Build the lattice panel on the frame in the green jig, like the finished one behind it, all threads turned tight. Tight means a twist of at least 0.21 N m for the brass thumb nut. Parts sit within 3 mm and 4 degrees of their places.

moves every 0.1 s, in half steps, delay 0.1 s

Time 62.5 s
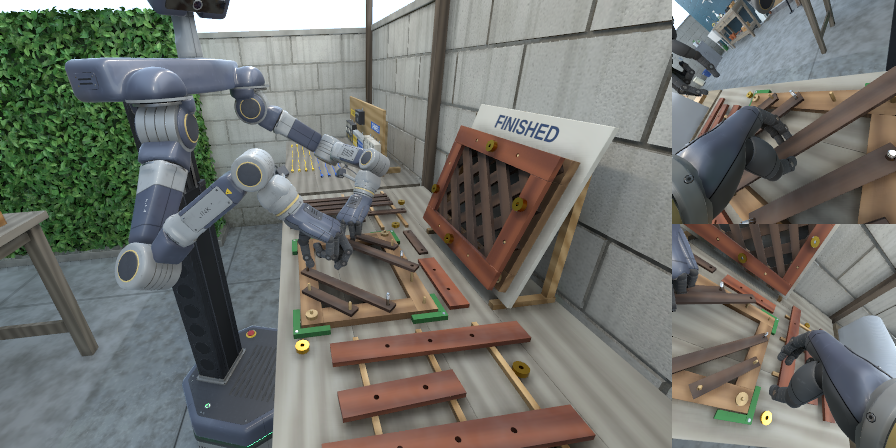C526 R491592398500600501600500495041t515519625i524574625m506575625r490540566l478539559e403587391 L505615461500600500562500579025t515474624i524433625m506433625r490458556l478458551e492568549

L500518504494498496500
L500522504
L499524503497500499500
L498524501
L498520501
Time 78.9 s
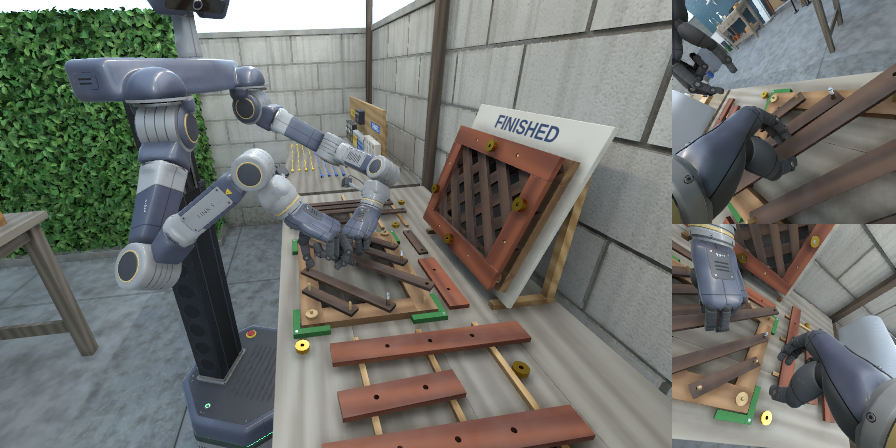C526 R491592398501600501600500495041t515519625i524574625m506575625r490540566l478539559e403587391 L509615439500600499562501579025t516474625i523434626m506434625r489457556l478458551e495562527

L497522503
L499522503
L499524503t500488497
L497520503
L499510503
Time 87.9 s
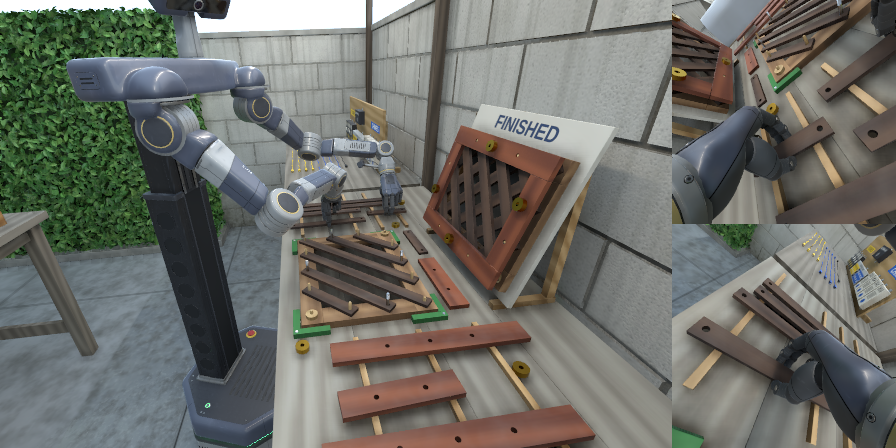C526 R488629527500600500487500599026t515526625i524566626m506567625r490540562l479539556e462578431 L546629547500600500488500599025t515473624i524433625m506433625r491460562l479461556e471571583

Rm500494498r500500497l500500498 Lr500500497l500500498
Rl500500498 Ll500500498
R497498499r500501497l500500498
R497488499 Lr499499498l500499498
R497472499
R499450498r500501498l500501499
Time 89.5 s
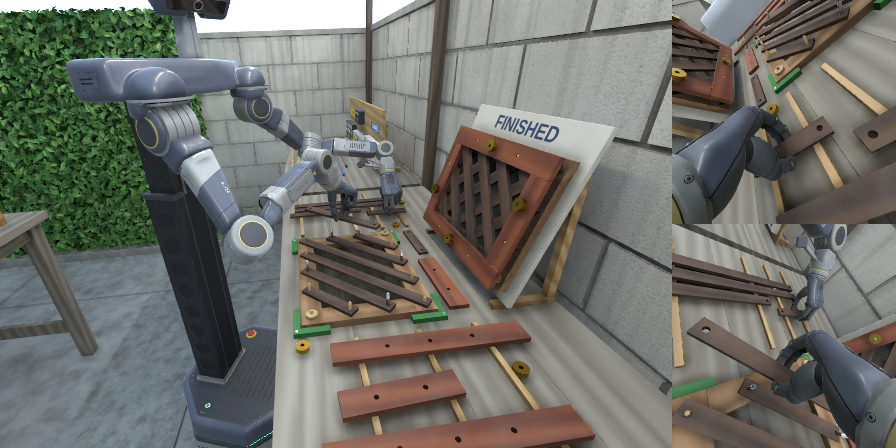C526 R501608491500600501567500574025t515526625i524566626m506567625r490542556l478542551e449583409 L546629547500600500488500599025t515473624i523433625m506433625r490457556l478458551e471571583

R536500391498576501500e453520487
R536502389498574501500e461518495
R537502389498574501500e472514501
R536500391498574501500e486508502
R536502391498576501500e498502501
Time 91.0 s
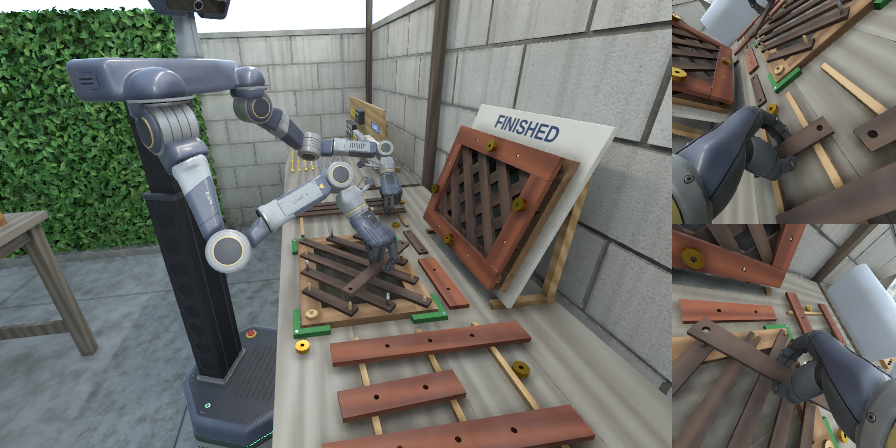C526 R524613427500600501578501437025t515526625i524566626m506567625r490542556l478542551e438589406 L546629547500600500488500599025t515473624i523433625m506433625r490457556l478458551e471571583

hold
hold
R496508500
R494516501
R494520501
R496522500
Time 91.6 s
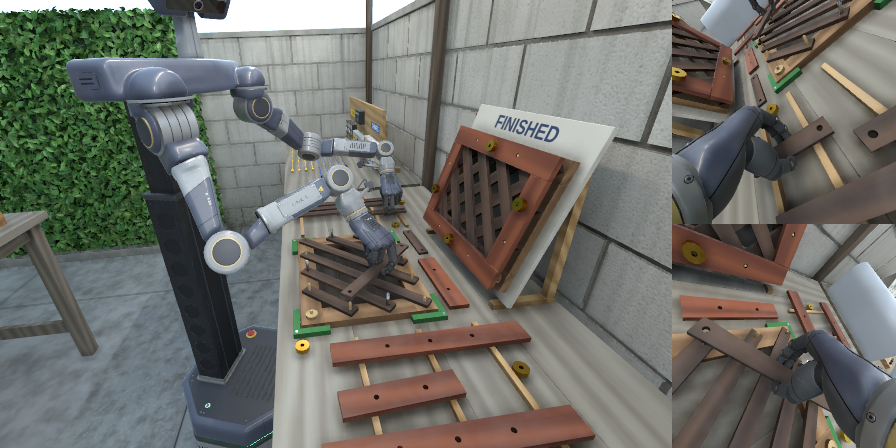C526 R523615427500600501578501437025t515526625i524566626m506567625r490542556l478542551e437589407 L546629547500600500488500599025t515473624i523433625m506433625r490457556l478458551e471571583

R497522499t502513496r500501500
R497518499
R497510499
hold
hold
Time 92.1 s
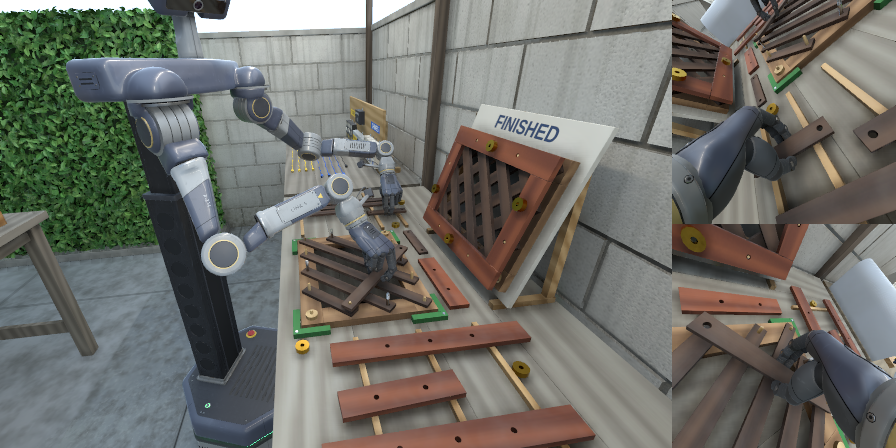C526 R523620427500600501578501437025t515526624i524566625m506567625r490543556l478542551e435591408 L546629547500600500488500599025t515473624i523433625m506433625r490457556l478458551e471571583

hold
R499496498
R499492498499502503500
R498484501493502505500
R499480503488500507500
R498490501490500507500
R497504499497500503500
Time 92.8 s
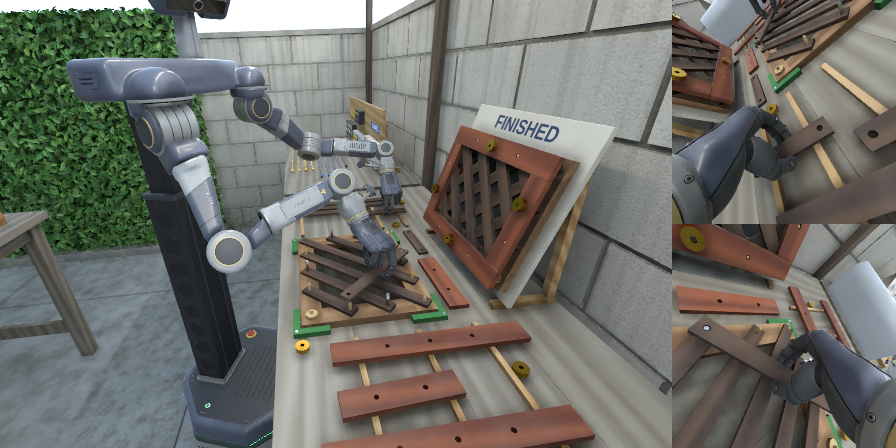C526 R523617427496600496577501437025t515526624i524566625m506567625r490543556l478542551e439589408 L546629547500600500488499599025t515473624i523433625m506433625r490457556l478458551e471571583

hold
R497502497
hold
hold
R499498498
R499498498500502500500
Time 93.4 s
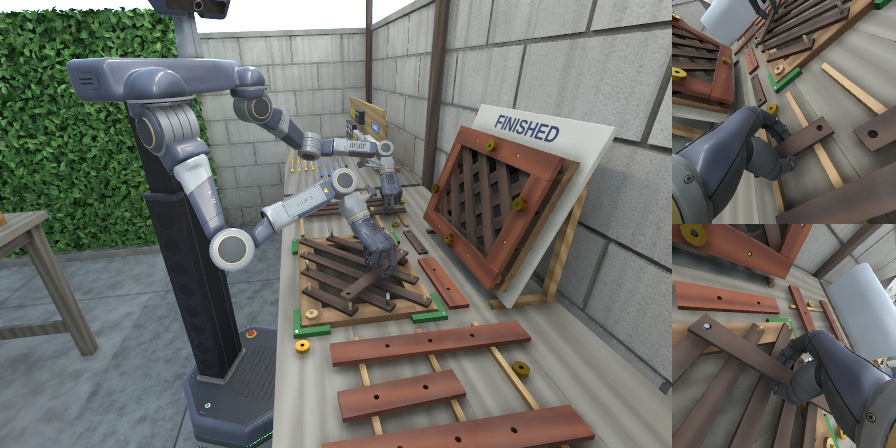C526 R523618427495600495577501437025t516526624i524566625m506567625r490543556l478542551e439589408 L546629547500600500488500599025t515473624i523433625m506433625r490457556l478458551e471571583

hold
R500498500
R498498501500498500500
hold
R496500500
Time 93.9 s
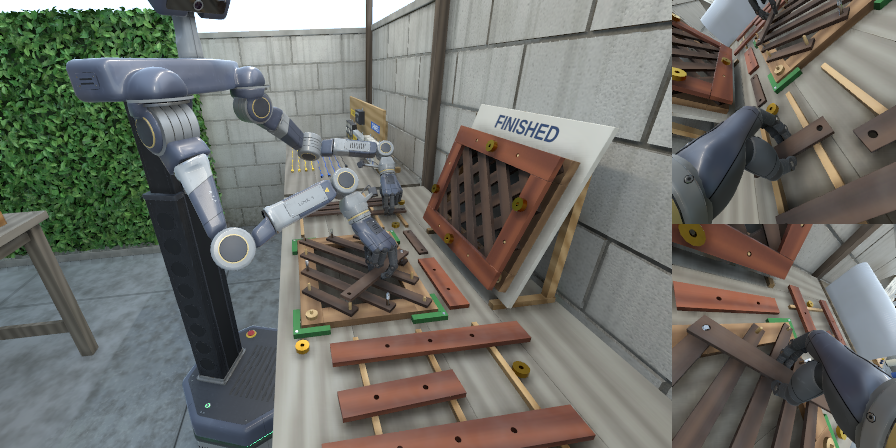C526 R523618427494600495577501436025t515526624i524566625m506567625r490543556l478542551e440588408 L546629547500600500488500599025t515473624i524433625m506433625r490457556l478458551e471571583

hold
hold
R497498497
R497502497
R499504498
R499506498
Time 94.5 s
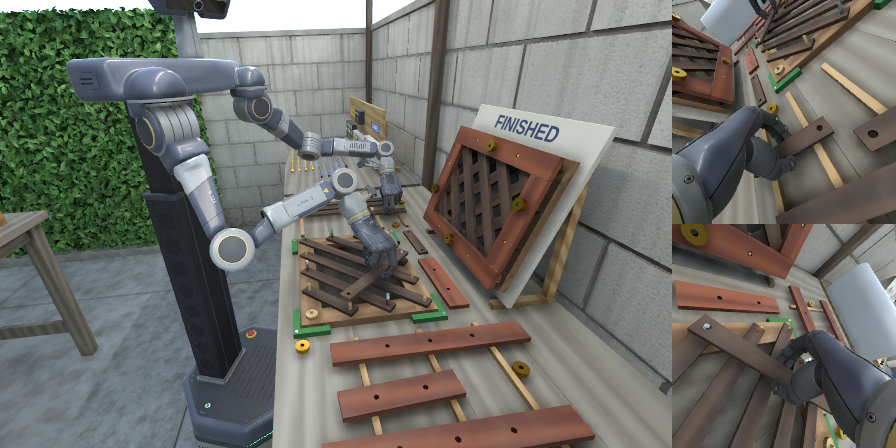C526 R523618427494600495577501437025t516526624i524566625m506567625r490543556l478542551e439589408 L546629547500600500488500599025t515473624i523433625m506433625r490457556l478458551e471571583

R497506499
hold
hold
hold
R497506499501500497500
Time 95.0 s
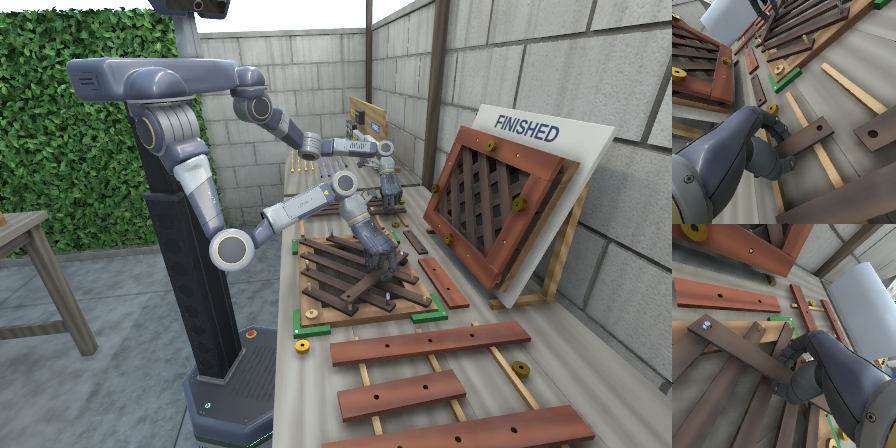C526 R523620427494600495577501437025t516526624i524566625m506567625r490543556l478542551e439589408 L546629547500600500488500599025t515473624i523433625m506433625r490457556l478458551e471571583

R497516499502500495500
R495520498502498495500e483506496
R495518498502498495500
R497512497
Rt500513497
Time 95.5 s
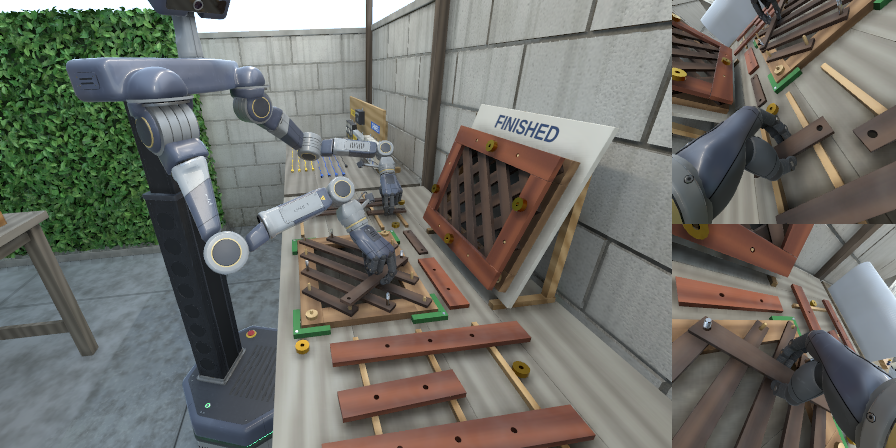C526 R523623427499600496578499437025t516526624i524566625m506567625r490543556l478542551e436591408 L546629547500600500488500599025t515473624i523433625m506433625r490457556l478458551e471571583

R497506499500500500500
R497506499 Lt500488497i500506499
hold
hold
R497500499
R497494497
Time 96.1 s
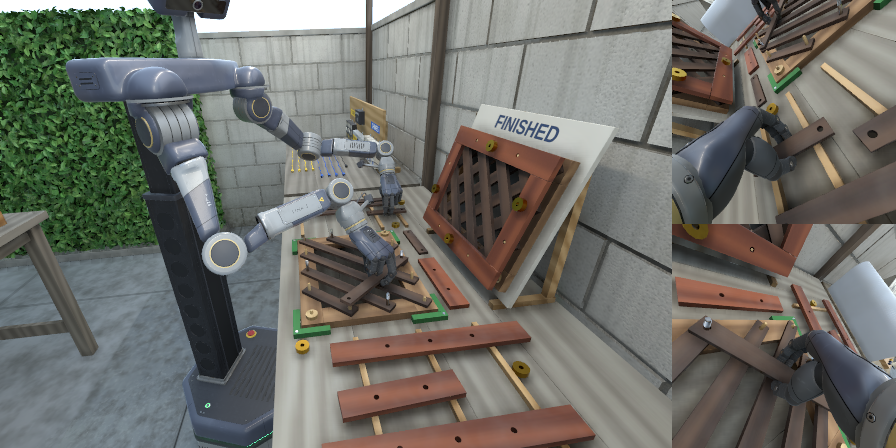C526 R523623427499600496578498437025t515526624i524566625m506566625r490543556l478542551e435591408 L546629547500600500488500599025t515473624i524433626m506433625r490457556l478458551e471571583

R497486497505498496500
R498482494511498491500
R496492495
R497506497
R497506497 Lt502488497i499507498m499506498
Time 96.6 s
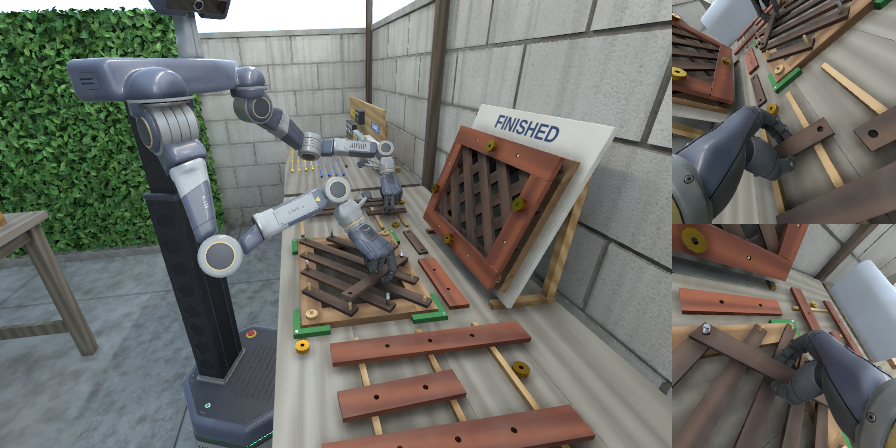C526 R523621427503600502578499438025t516526624i524566625m506567625r490543556l478542551e432592408 L546629547500600500488500599025t515473624i524433626m506433625r490457556l478458551e471571583

hold
hold
hold
R497498499
hold
R499498498
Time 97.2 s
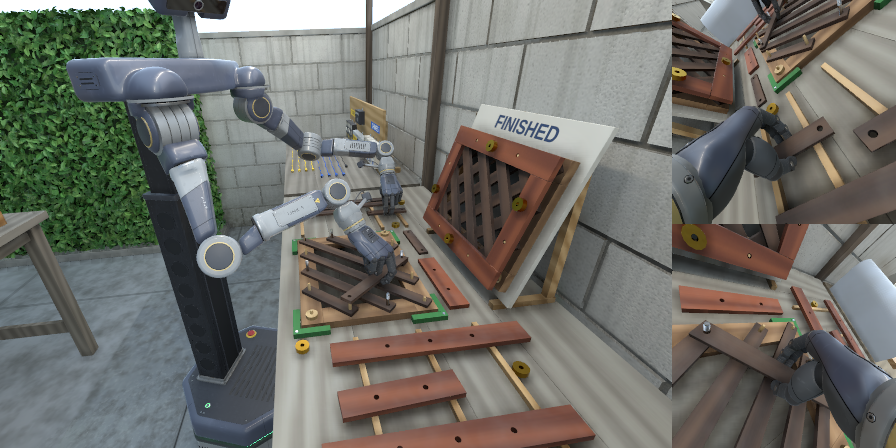C526 R523622427503600501578499438025t516526624i524566625m506567625r490543556l478542551e432592408 L546629547500600500488500599025t515474624i524433625m506433625r490457556l478458551e471571583

R499498498502498499500
Rt499512497i500493498
R497500497
hold
hold
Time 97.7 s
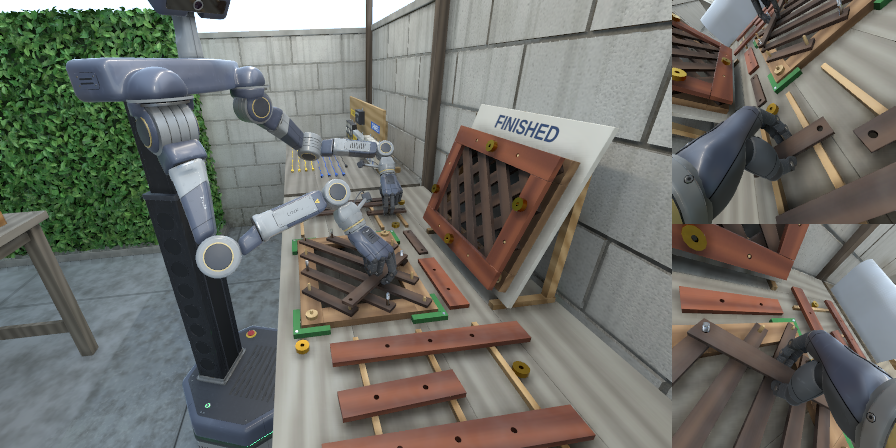C526 R523622427503600502579499439025t515526624i525566625m506567625r490543556l478542551e432592408 L546629547500600500488500599025t515474624i524433625m506433625r490457556l478458551e471571583

R495498498
R495500498500502500500
R497502499
R497504499
R497506499
R497506499
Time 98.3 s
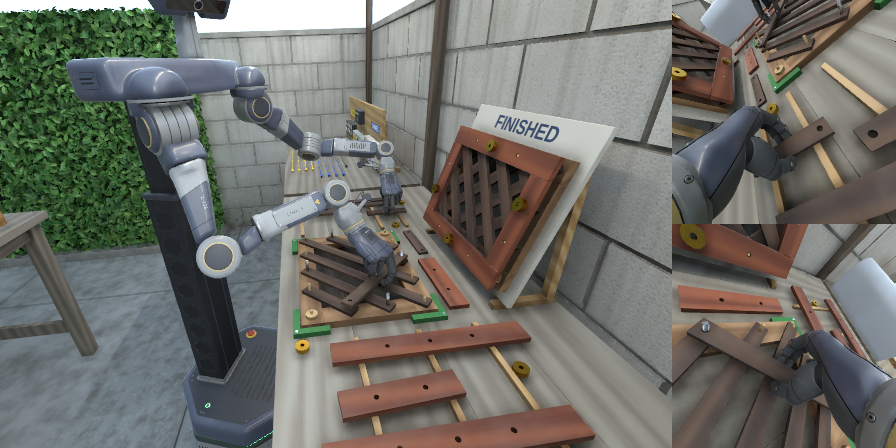C526 R523623427503600502578499438025t515526624i525566625m506567625r490543556l478542551e432592408 L546629547500600500488500599025t515474624i524433625m506433625r490457556l478458551e471571583

R497504499500498500500
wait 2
R497498499
hold
R497500499504500498500
R495502498507500495500
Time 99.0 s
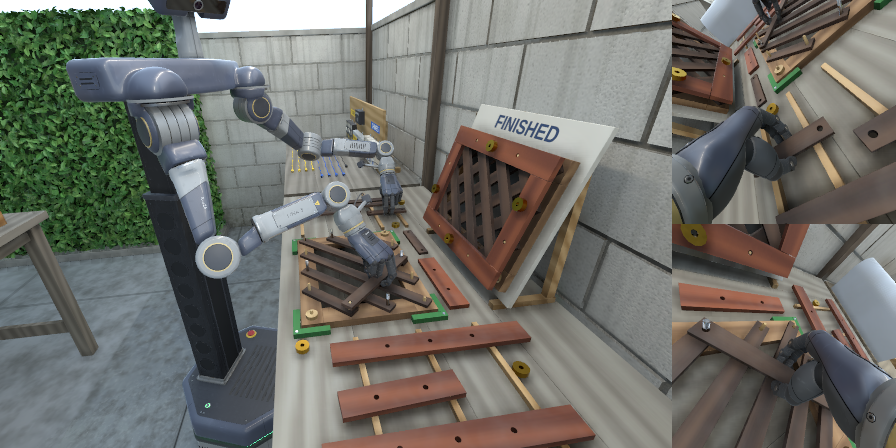C526 R523624427503600502579499438025t515526624i525566625m506567625r490543556l478542551e431593409 L546629547500600500488500599025t515474624i524433625m506433625r490457556l478458551e471571583

hold
hold
Rt500509498i499495499m500496498 L497486499e502490506
Rt500503500i500498500m500498500 L497472499e502486510
Rt500499500i500501500m500501500 L497452499e503484512
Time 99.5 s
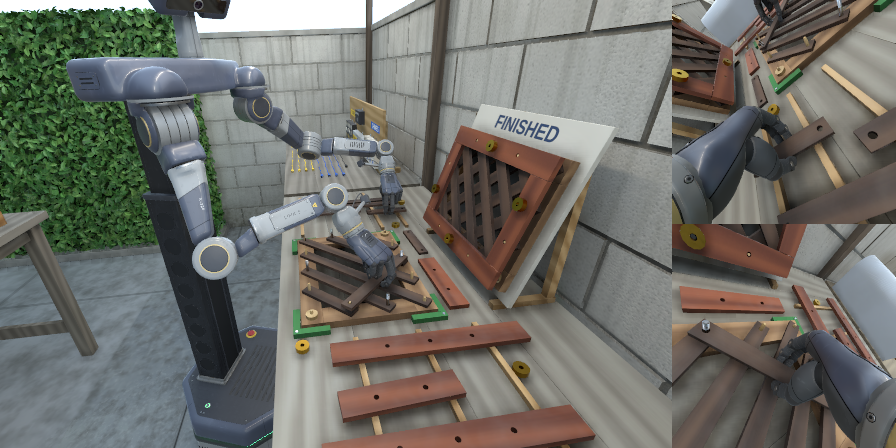C526 R523624427505600505579499438026t516526624i525566625m506567625r490543556l478542551e429593409 L546627547500600500488500599025t515474624i524433625m506433625r490457556l478458551e471571584

Rt500498500i500502500m500502500 L494436496e502484514
Rt500497500i500503500m500504500 L483426485500496500500e491488519
R497498499t500496500i500504500m500505500 L466428471500492500500e478496520
R497484499t500495500i500506500m500507501r500498503l501498502 L442450451500490500500e459516515
R500468500t500497500i499504500m500505500r500497504l501497503 L422478433498486501500e445536508
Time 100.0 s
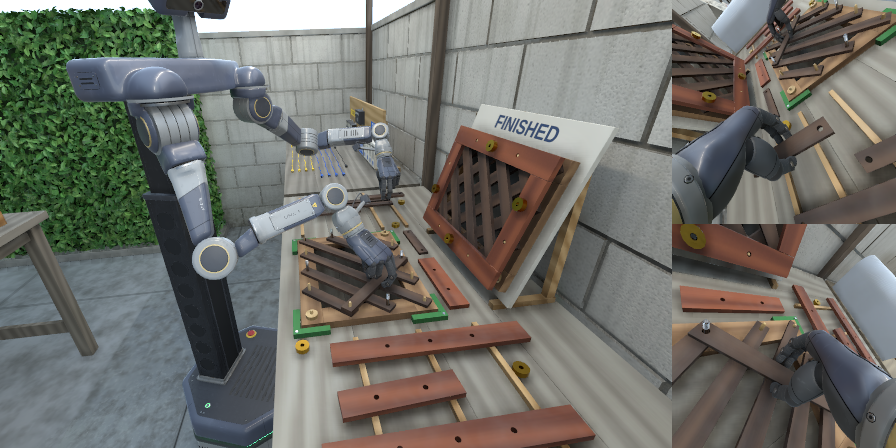C526 R523624427505600505579499438034t516522624i525571626m507571625r490543556l478542551e429593409 L541610543500600501484499599025t515474624i524433625m506433625r490457556l478458551e468568589

R507444510500498500500m500502500r500499505l500499504 L411492423498482501500e439544500
R515428526500494500500r500500503l500499503 L407496420500482500500e440544491
R529442553498486501500r500500502 L407498420500482500500e443544483
R544468577496478502500r500500502l501500502 L407500420498482501500e445542478
R554486592496474502500r500500502l501500502 L407500420499482503500
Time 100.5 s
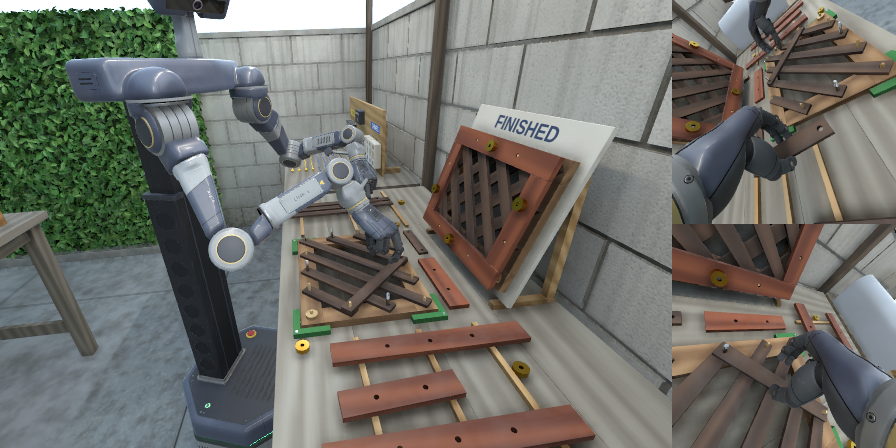C526 R528610436504600504583499445040t515519624i524574626m507575625r490541562l478539556e440588407 L516609521500600500468500595025t515474624i524433625m506433625r490457556l478458551e451579588

R557494599496472502500r500500502 L408498422499482503500
R558498601496472502500r500500502l500500502e573456539 L406498422498482501500
R558498601498472501500r500500502e569454545 L408500422500482500500
R554498597498474501500r500500502l500500502e559456553 L411498425500482500500
R548500588498476501500e549460555 L419498432500484500500
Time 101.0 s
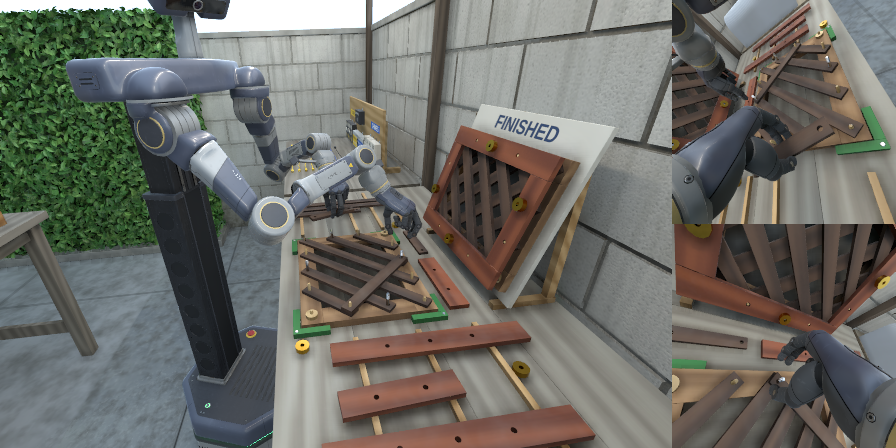C526 R544608463500600501595500468040t516519624i524574626m507575625r490541565l478539559e461576417 L491609500500600500452500588025t515474624i524433625m506433625r490457556l478458551e437590578

R535500563498482501500 L442498451500488500500
R522500536499490498500 L463500470
R511500515501494497500t499500500 L480500484499498503500
hold
L497500499500500500500
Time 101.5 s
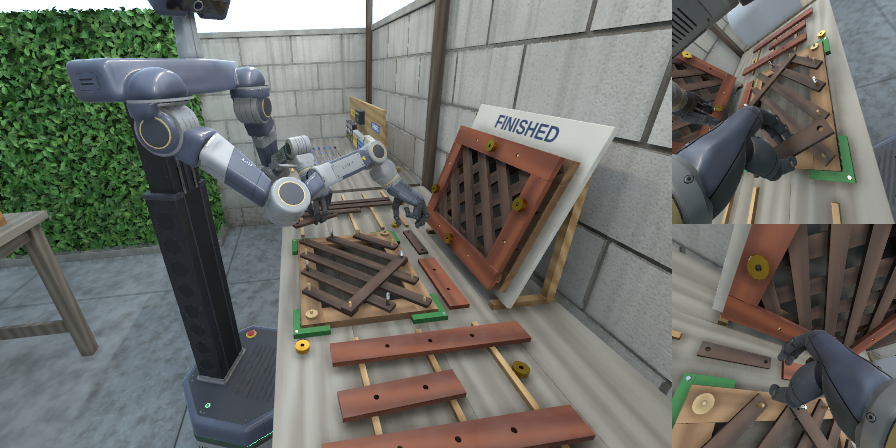C526 R552608476500600500598500480040t515519624i524574626m507575625r490541566l478539560e469569427 L480608490499600499445500584025t515474624i524433625m506433625r490457556l478458551e435593574

hold
hold
hold
L498502501
hold
Lt502488497i498508498m501505498
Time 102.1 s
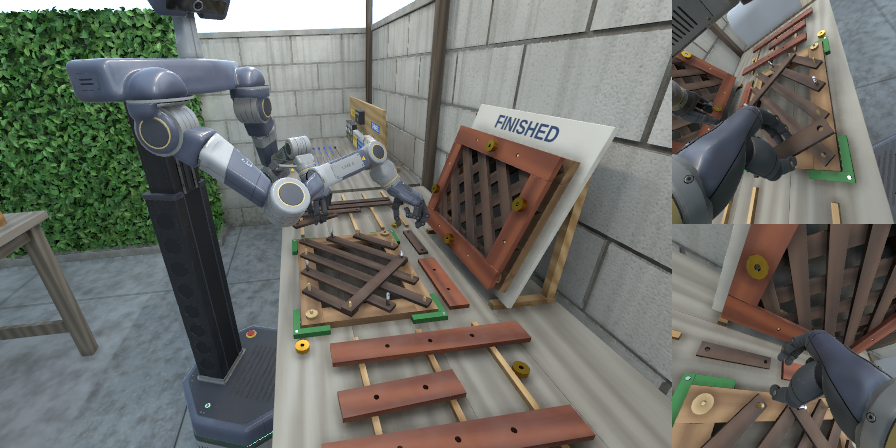C526 R552609476500600500598500480040t515519624i524574626m507575625r490541566l478539560e469569427 L480609490499600499445500584025t515474624i524433625m506433625r490457556l478458551e435593574

hold
hold
B501497504
B503487517
B506474534
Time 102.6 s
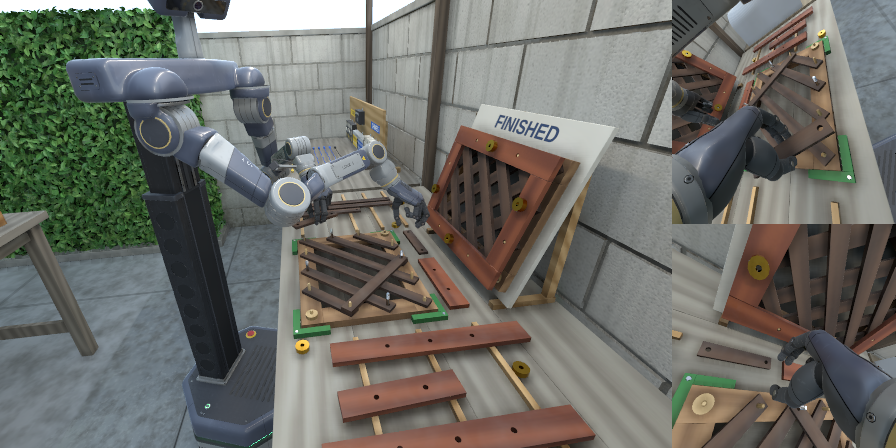C526 R552609477500600500598500481040t515519624i524574626m507575625r490541566l478539560e469569426 L480609490499600499444501583025t516474624i523433625m507433625r490457556l478458551e435593574

L497500493502500499500 B509463548
B512455558
B514451563
B514452563
B512457557
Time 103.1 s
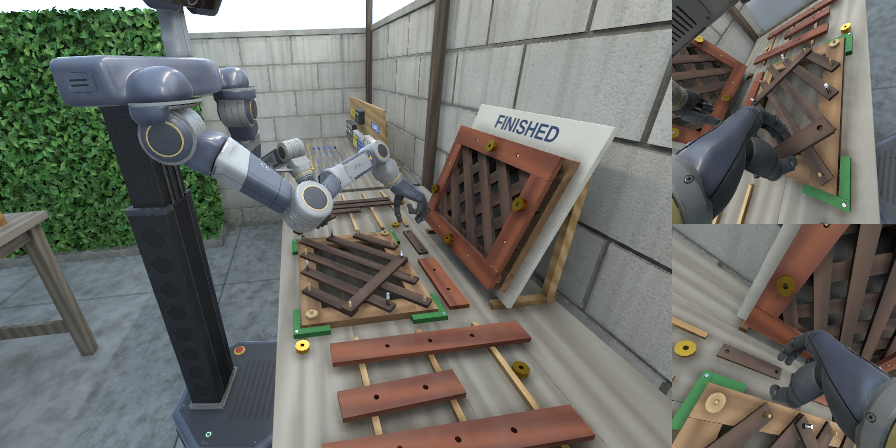C526 R554608484500600500600500502040t515519624i524574626m507575625r490541566l478539560e482569419 L481609482499600499429500570025t516474624i523433625m507433625r490457556l478458551e421593557

B509465547
B506476532
B503489515
hold
hold
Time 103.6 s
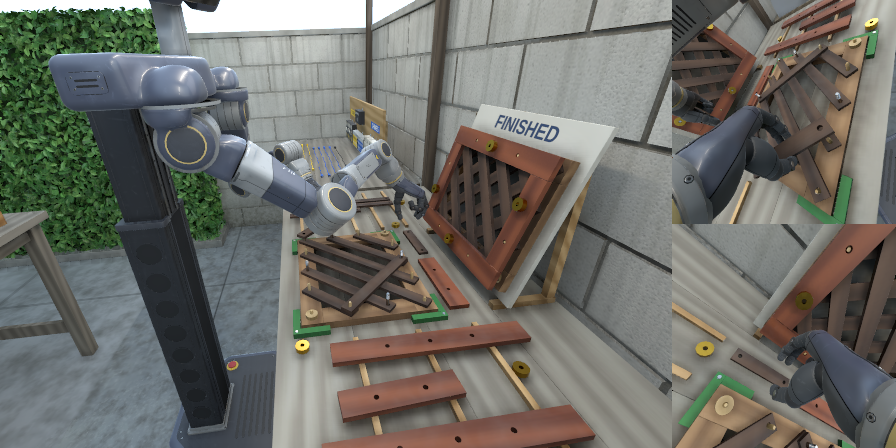C526 R555609489500600501599500515040t515519624i524574626m507575625r490541566l478539560e493569416 L482609478499600499420500560025t516474624i523433625m507433625r490457556l478458551e411593543

hold
hold
hold
hold
hold
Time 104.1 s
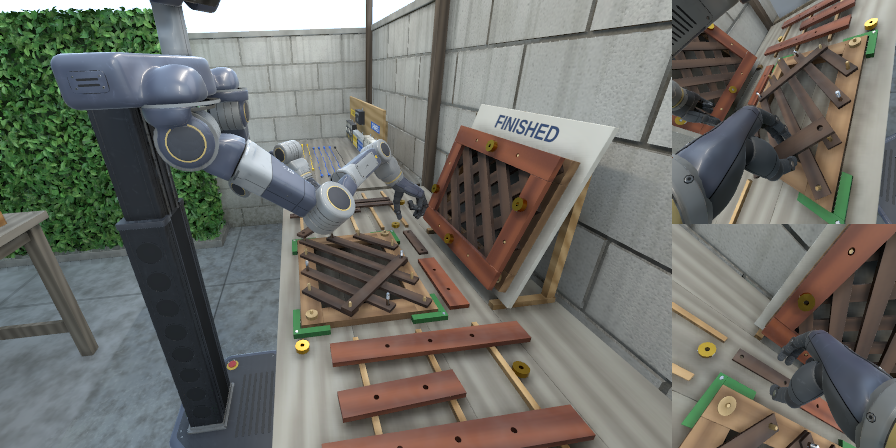C526 R554609490500600500599500514040t515519624i524574626m507575625r490541566l478539560e493569416 L482609479500600499420500560025t516474624i523433625m507433625r490457556l478458551e411593543

hold
Rt501504500i499504500m498504500
Rt500504501i499506500m498505501
Rt500504501i499506500m498505501 Lt500488497i499507498m499504499
Rt500505501i498506500m499505501
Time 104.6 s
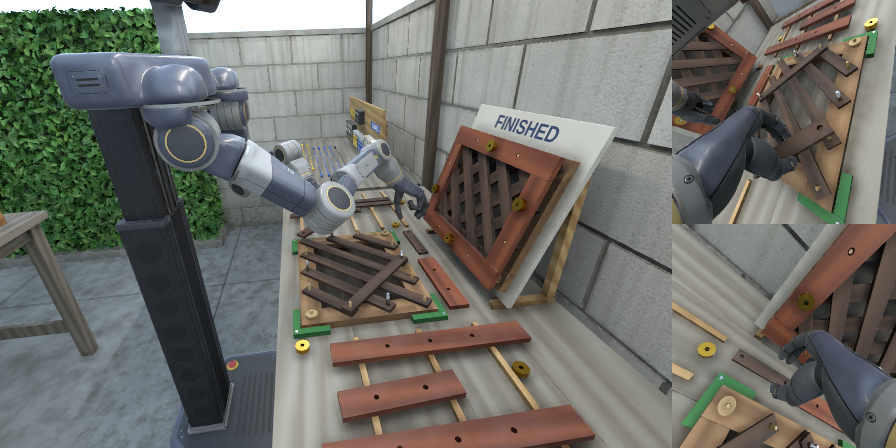C526 R554609490500600500599500514041t515522625i523578626m505578626r490541566l478539560e493569416 L482609479500600499420500560025t516474624i523433625m507433625r490457556l478458551e411593543

Rt500506500i498506500m500505501
Rt501507500i498506500m500505501
Rt501508499i499506500m500505500
Rt501508499i500506500
Rt501508499i500506500m500503500
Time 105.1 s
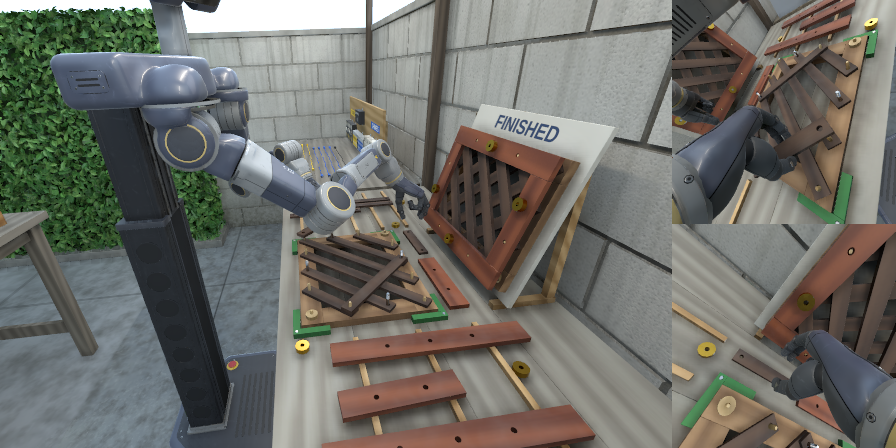C526 R554609490500600500599500514040t516532625i520587626m504586627r490541566l478539560e493569416 L482609479500600499420500560025t515474624i523433625m506433625r490457556l478458551e411593543

Rt501508499i500505500m500504500
Ri500504500
Ri500504499m500503499
R499502498i500503500m500503499 L499500498
R498520496m500503499 L499510498
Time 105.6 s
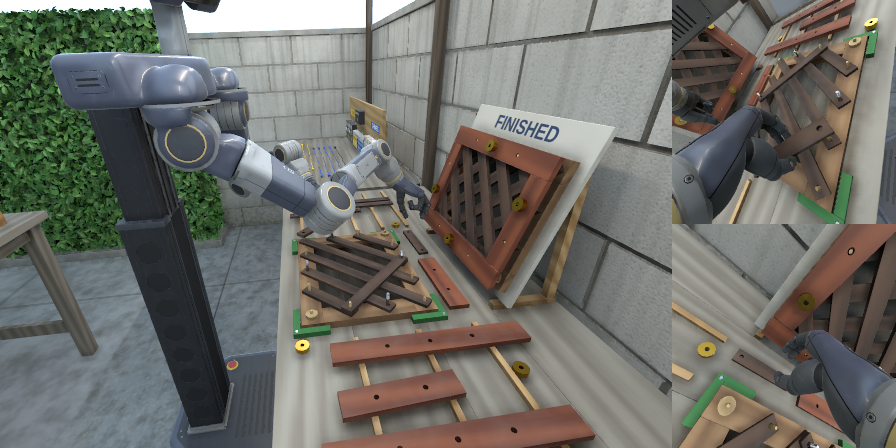C526 R554609490500600500599500514037t517541624i521595625m504591626r490541566l478539560e493569416 L482609479500600499420500560025t515474624i523433625m506433625r490457556l478458551e411593543

R498540496m500504499 L501522497500502500500
R498548496m500504500 L501526497
R499546498m500503500 L501524497498502501500
R499540498 L501516497
R499532498 Le506496508
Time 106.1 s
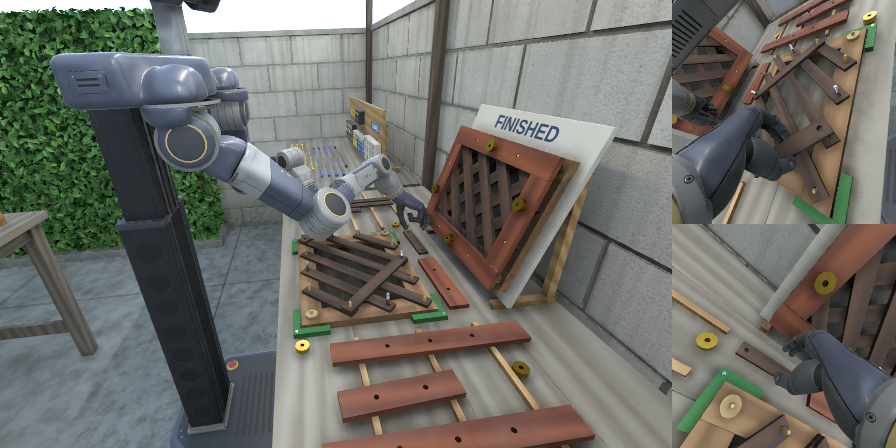C526 R555620489500600500599500514040t517541624i521596626m504596626r490541566l478539560e491573416 L483615479499600498421500561025t515474624i523433625m506433625r490457556l478458551e410591546

R497528497
R497526497
R499522498
R499518498 L497500499
R499512498
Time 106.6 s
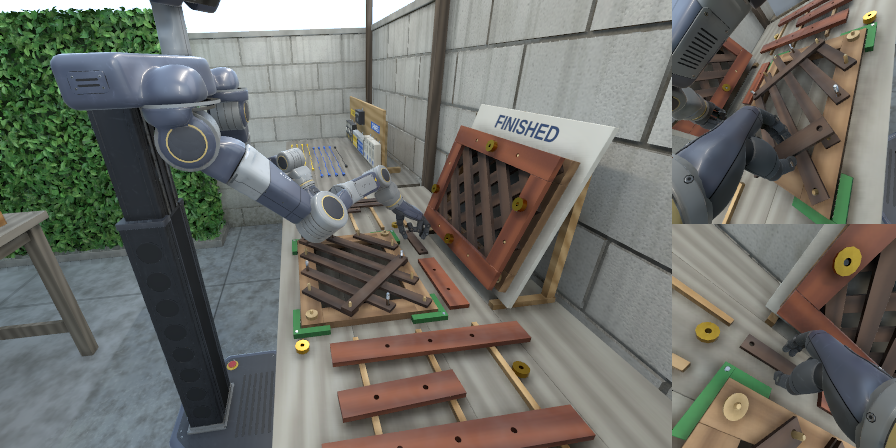C526 R555628489500600500599500514040t517541624i521596626m504596626r490541566l478539560e489575416 L483615479499600498421500562025t515474624i523433625m506433625r490457556l478458551e411591547

R502508499
R502506499
R502506499
R502506499
R502504499
